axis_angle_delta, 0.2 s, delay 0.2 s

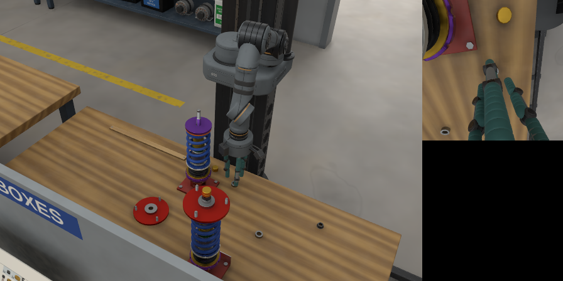R 398 208 45, 0 0 -100, -82 -58 0, 44. Base. Camera 1411 663 1159, -67 -37 -65, -50 87 2

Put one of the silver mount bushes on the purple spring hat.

position: -0.1 0.0 -2.6; rotation: 0.17 -0.91 0.38 0.2; gripper: 2.1
base: 0.0 0.0 0.0
